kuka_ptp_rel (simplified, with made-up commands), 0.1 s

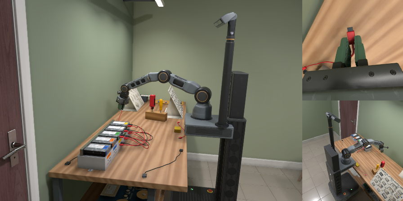R joints 12 62 54 -8 47 33, 711 -154 141, 28 -17 -95, -64 -77 -5, 11. Torso joints 548. Base. Camera 216 1671 598, 13 -97 -20, -99 -14 3

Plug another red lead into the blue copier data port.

PTP_REL {A1 1.24, A2 -1.82, A3 0.68, A4 -0.01, A5 1.47, A6 -0.10}
GRIP(0.4)
